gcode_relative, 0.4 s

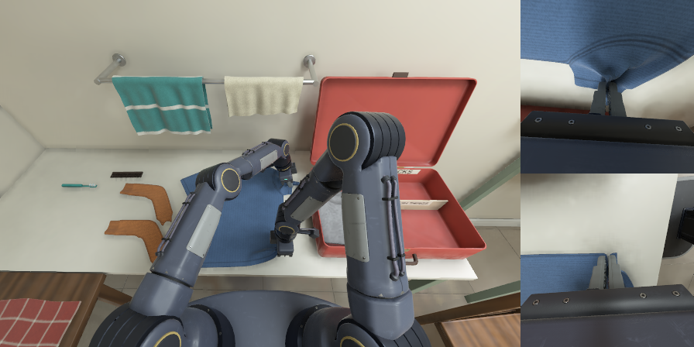R 339 -76 15, 0 1 -100, -100 0 0, 4. L 627 -132 17, 0 -31 -95, 100 0 0, 4. Base. Head 0 50. Camera 50 0 776, 64 0 -77, 0 -100 0

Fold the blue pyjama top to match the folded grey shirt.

T1 G91 G1 X0.0 Y0.0 Z0.0 A0.1 B0.1 C0.0 S13.5
T2 G91 G1 X0.0 Y0.0 Z0.0 A0.0 B0.0 C0.0 S0.0
